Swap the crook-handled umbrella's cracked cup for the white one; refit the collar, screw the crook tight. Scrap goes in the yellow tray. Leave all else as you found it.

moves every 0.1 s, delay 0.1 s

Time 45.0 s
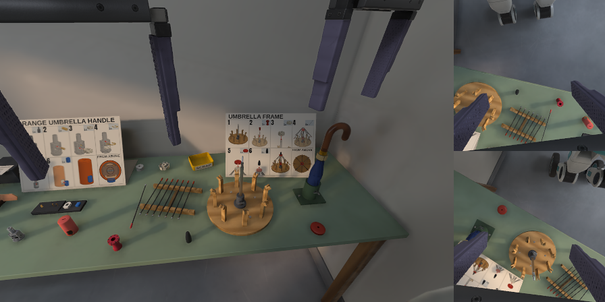C533 R550529331500600500411500454128e601487282 L466533296500600500411500454128e423480236

hold
B504500497
B514500488
B527499477
B540499467
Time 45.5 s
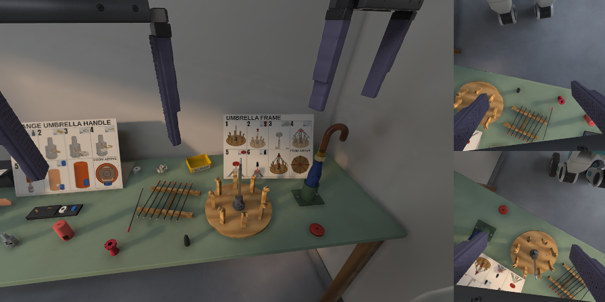C533 R550529331500600500411500454128e601487283 L466532296500600500411500454128e423480237

R500502503 L500501503 B550498459
R500501501 B557498453
R501500500 B560497450
B560497449
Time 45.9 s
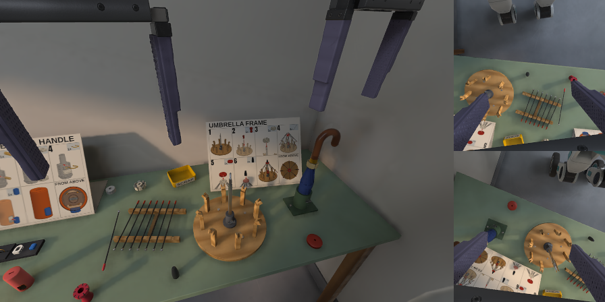C533 R550529331500600500411500454128e601487281 L466533296500600500411500454128e424480232

B556497452
L501500500 B550498458
B541499466
B529499475
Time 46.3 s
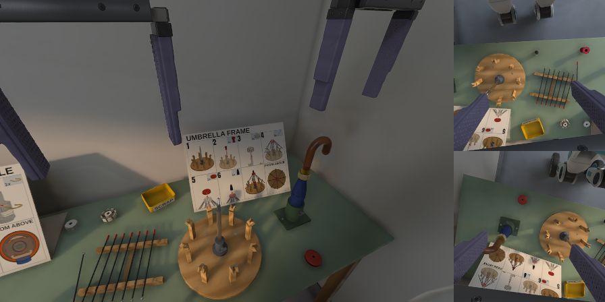C534 R550529331500600500411500454128e601487281 L467533296500600500411500454128e424480233

R500499499 B516500486
R500499498 L500499497
hold
hold
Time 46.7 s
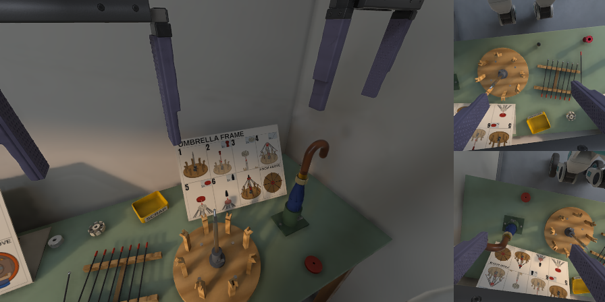C534 R550529331500600500411500454128e601487282 L466533296500600500411500454128e423480236

hold
hold
hold
R500500500
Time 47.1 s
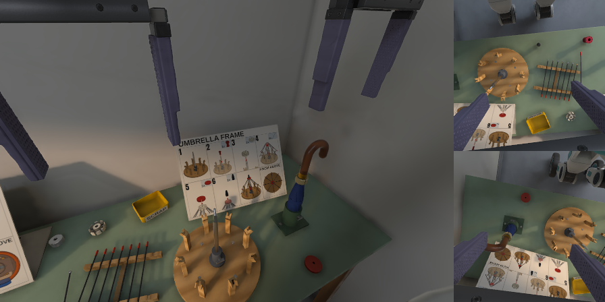C533 R550529331500600500411500454128e601487282 L466533296500600500411500454128e423480236

hold
hold
R502504503500502500460
R504509506500504500460
R508517513500508500460
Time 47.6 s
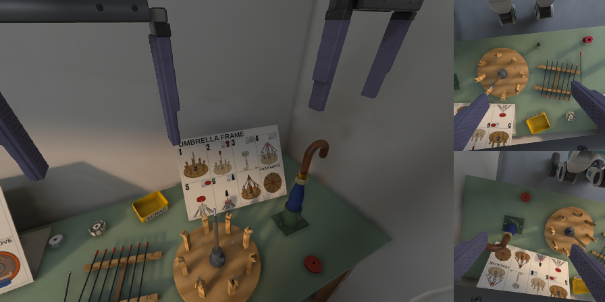C533 R550530332500600500411500455128e601488282 L466533296500600500411500454128e423480236

R512524519500512500460
R515531523500515500460
R516534525500516500460
R517535526500517500460
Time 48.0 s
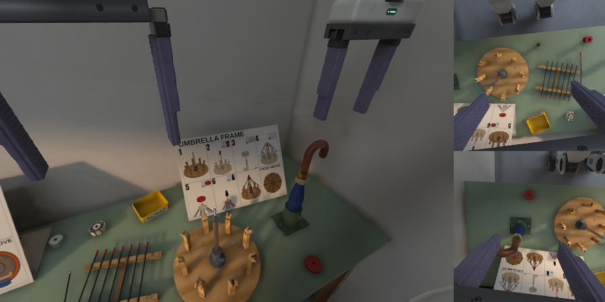C533 R555540339500600500404500471088e603491285 L466533296500600500411500454128e423480236

R517534526501517500460
R515531524501515500460
R513527521501513500460
R510519515501509499460
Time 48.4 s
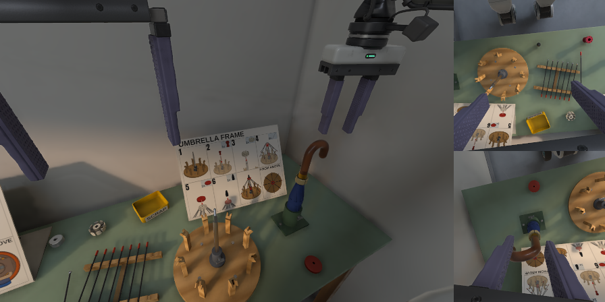C533 R562555350500600499400500496048e605497289 L466533296500600500411500454128e423480236

R506511509500505500460
R502505504500502500467
hold
hold
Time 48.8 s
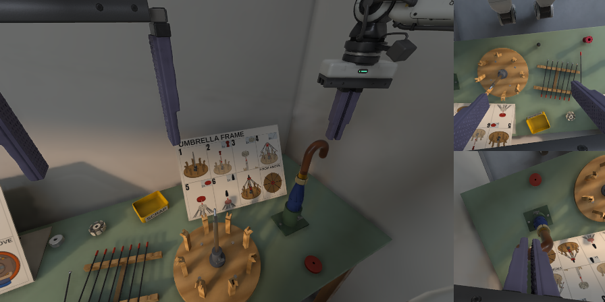C533 R565561355500600499400500505005e605499292 L466533296500600500411500454128e423480236

hold
hold
hold
R500505500 L499501502500498500460
R500513500 L498503504499495500460
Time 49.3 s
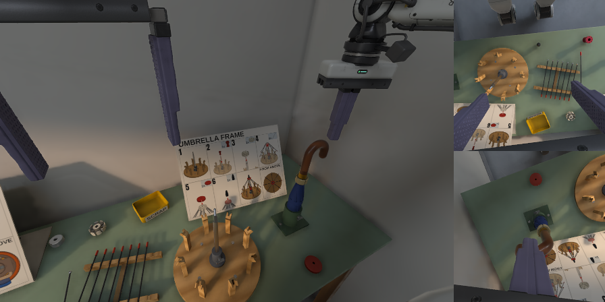C533 R565561355500600500400500505000e605499292 L466533296500600500411500454128e423480236

R500523500 L496506507499490499460
R500528500 L494509510499487499460
R500524500 L492510512499484499460
R500516501501502500500 L492511513498482499460
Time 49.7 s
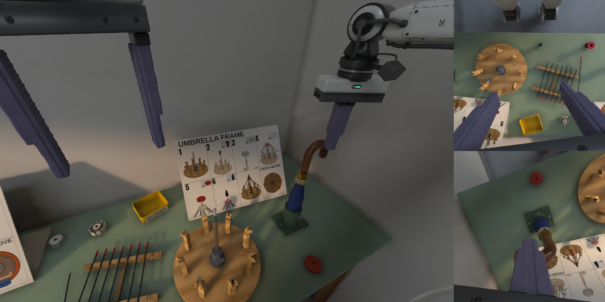C533 R565570355500600500400500505000e607502293 L464535299501600499419500442088e423481238

R501508503500509500500 L492512513498482498460
R502502507500516500500 L492512514499482498500e501504506
R501500512500519500500 L492511514499482498500e502503505
R500499517500520500500 L493511513499482498500
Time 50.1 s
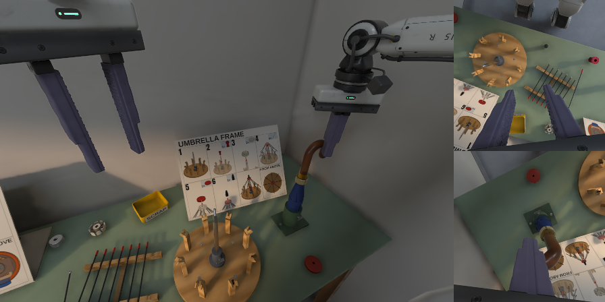C533 R566574356500600500402500518000e606502294 L461540305504600497438500422044e423484241

R495500521500520500500 L493512514499482498500
R489500524501520500500 L492512515499482498500
R479500521501520500500 L491511515499482498500
R470499515501519501500 L492511514500482498500
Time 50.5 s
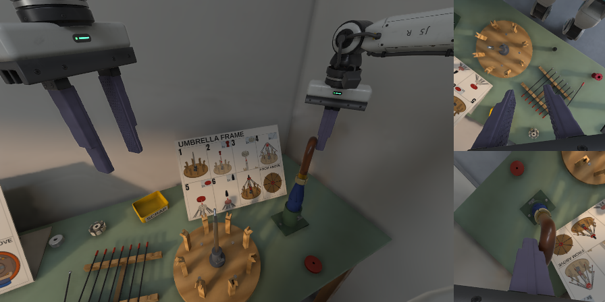C533 R565574364500600499410501544000e598499299 L458545310508600496459500409044e423486245

R464500501500519501500 L492512514500482498500
R463500486500520500500 L492512514500482498500
R473499471501520500500e502491491 L493511515500482498500
R489499462501520500500 L492511514500482498500
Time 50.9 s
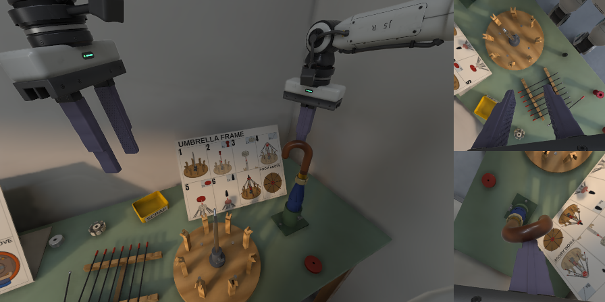C533 R551574367500600499427500569000e588494303 L454550316512599498486500401044e422489247

R509500462500520501500 L493510514501482498500e500503503
R524500467499520501500 L492511514501482498500
R535500484499520500500 L492511515501482498500
R540500502499519500500 L492511515501482498500
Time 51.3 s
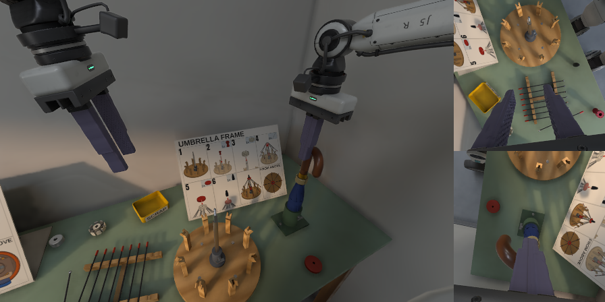C533 R551574350500600501455499589000e598492293 L451555324515599503518500402044e422492249

R535501520499519500500 L492511516501482498500e494508504
R523500532499520500500 L492512515501482498500e493509504
R504501538499520499500 L491512516501482498500
R486500538501520499500 L491512516501482498500e495509504
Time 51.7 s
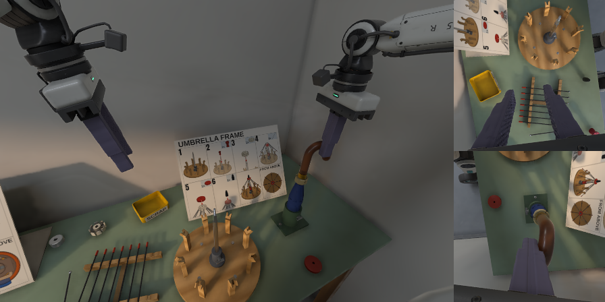C533 R565574357499600499484500599000e601495292 L447561330517598508544500410044e419495251

R470500526501520499500e468497524 L491511516502482498500e493509503
R460500511501519500500e478502518 L491511515502481498500e495507502
R460500492501519500500e492502507 L491511514502481499500
R470500475500520500500e506500496 L491511515502482499500
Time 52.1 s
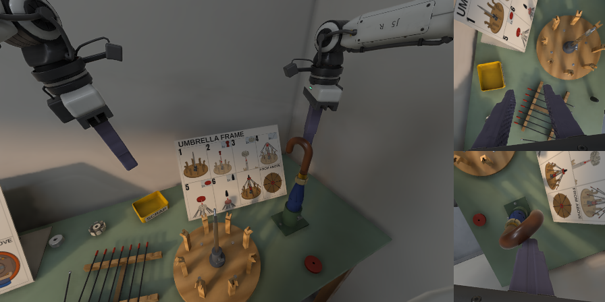C533 R554574368500600500514500599000e588494303 L443566337517597515568500427044e418499253

R486499464500520501500e517496484 L492511515502482499500e496509504
R502499460501520501500e524494476 L491511515502482499500
R520499466500520501500 L490511515502482499500
R534500478499520500500 L491510515503482499500e498508504
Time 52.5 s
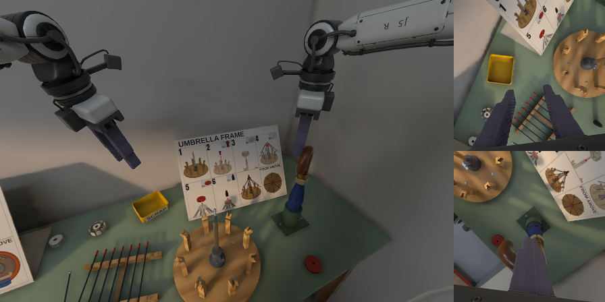C533 R547574355500600501544499590000e594493297 L439571344513597522586500449044e417502255

R540501497499520500500 L491511515503482499500
R537500515499519500500 L490512515502482500500e502509505
R524500531499519500500 L490512516502482500500e503510506
R510501539499520499500 L491511515503482500500e503509506
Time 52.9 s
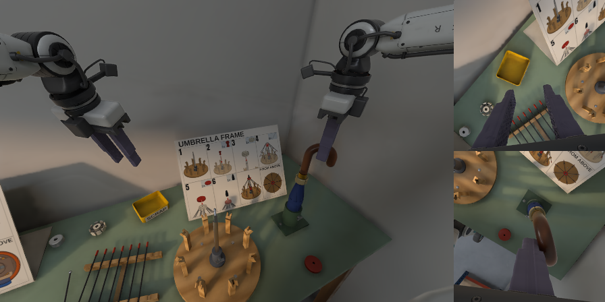C533 R563574352499600500568500573000e604495290 L435576351507596528597500474044e418506258

R490500538500520499500 L490510514503483500500e503509506
R473500530501520499500 L491510512502485500500e504510507
R463500514501519499500e475498518 L494507509501490500500
R460500496501519500500e490503509 L497504505501494500500
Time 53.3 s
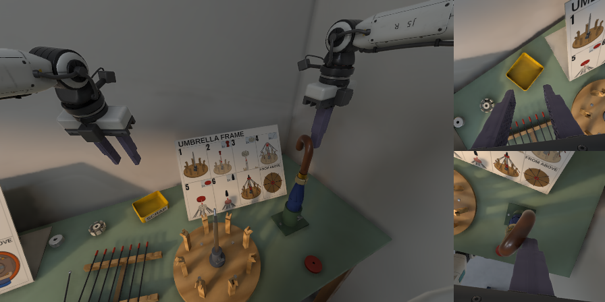C533 R561574366500600499586501552000e591494301 L431580356501595532600500498044e419511261

R467499478501520501500e501497496 L499501502501497500500
R481500465500520501500e512494486
R499499461500520501500e526499480
R517500463500520500500e533503476
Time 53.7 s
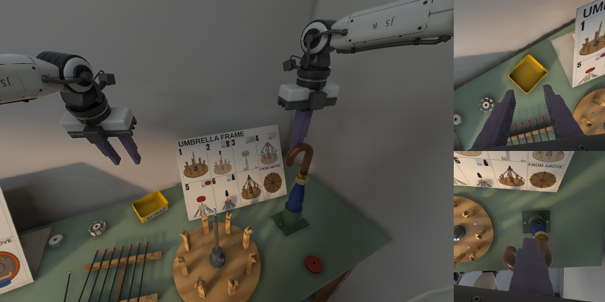C533 R546574360500600500598500520000e590493300 L430582358498594533600500506044e420512261

R531500477500520500500
R538500492500520500500
R537500509499520500500
R530500523499520500500
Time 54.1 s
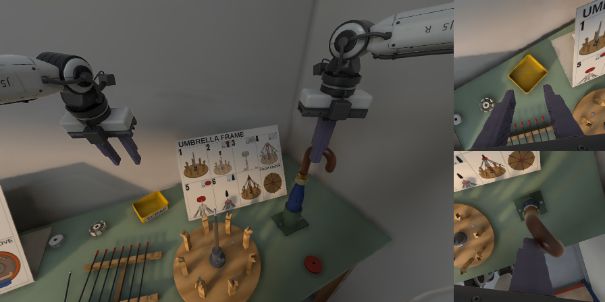C533 R555574350500600501600500493000e603495290 L430582358498594533600500506044e420512262

R518501528499520499500
R506500526500519499500
R499499520501519499500
R497499513500518500500
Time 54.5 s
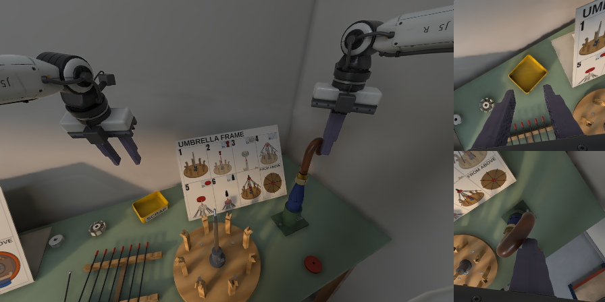C533 R566574360500600500592500460000e600496294 L430582358498594533600500506044e420512261

R499495506500511500500
R500489501 L500500500
R501480499
R501474498500500500540
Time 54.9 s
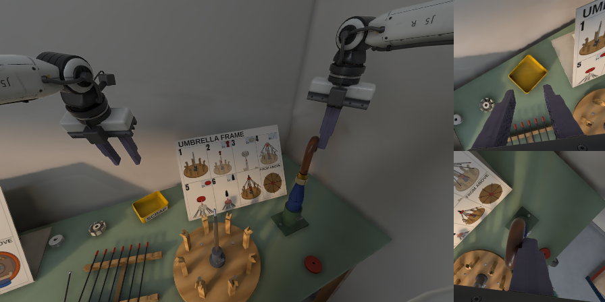C533 R565573363500600500583500445000e596494296 L430582358498594533600500506044e420512261

R498476497500500500540
R493482497500500500540
R484490494500500500540
R478496491500500500536e496497500
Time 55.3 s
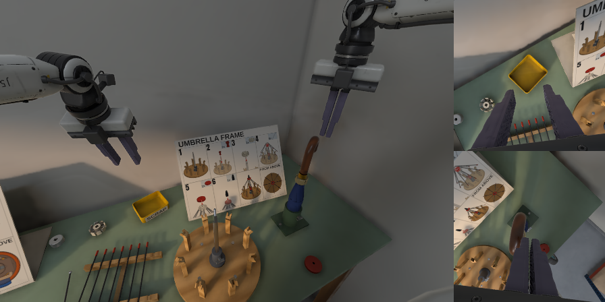C533 R564562362500600500583500445015e595491294 L430582358498594533600500506044e420512262

R480499492e499502502
R487500495e500503503
R494501497e501502502
R498500499
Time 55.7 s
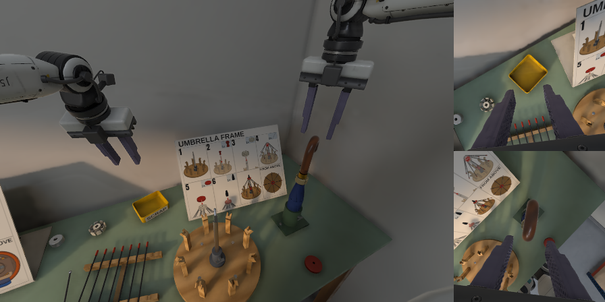C533 R557561359500600500583500445051e594490294 L430582358498594533600500506044e420512262

hold
hold
R500507500500500500491
R500515500
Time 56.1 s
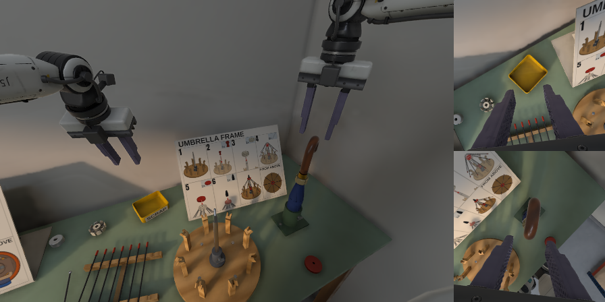C533 R556561359500600500583500445051e594490294 L430582358498594533600500506044e420512262

R500526500
R500535501500501500500
R500539500
R500535500
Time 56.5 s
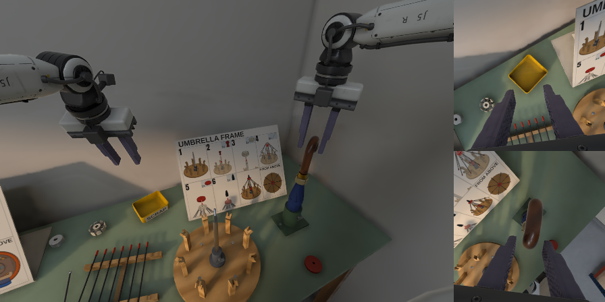C533 R556574359500600500583500444042e595493296 L430582358498594533600500506044e420512262

R500525500
R500514500
R500506499500501500500
hold
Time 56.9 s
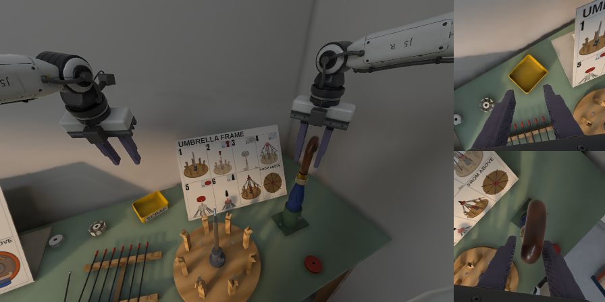C533 R556583359500600500583500444042e596496299 L430582358498594533600500506044e420512261

hold
R500500500500500500460
R500500500500500500460
R500500500500500500460
hold
R500499500500500500464
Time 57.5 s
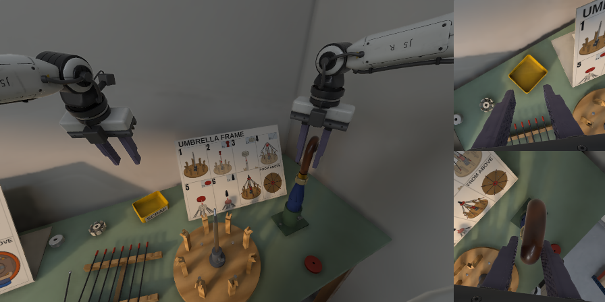C533 R556584359500600500582500443025e596496299 L430582358498594533600500506044e420512262

hold
hold
hold
R500499500500493500500
R500497500500482500500
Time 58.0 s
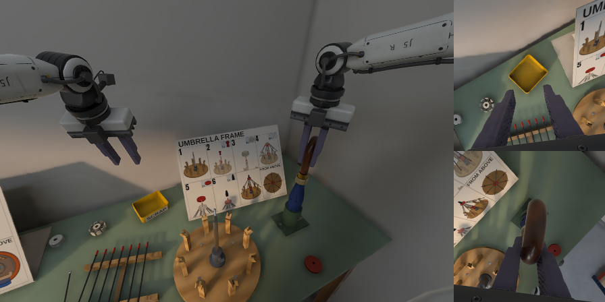C533 R556584359500600500582500443022e596496298 L430582358498594533600500506044e420512261

R500496500500471500500
R500495500500462500500
R500495500500457500500
R500495500500456500500
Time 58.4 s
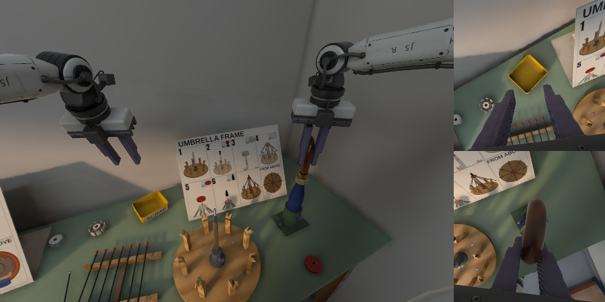C534 R556583358500600500599500490022e598499299 L430582358498594533600500506044e420512261

R500495500500455500500
R500495500500455500500
R500496500500455500500
R500496500500455500500
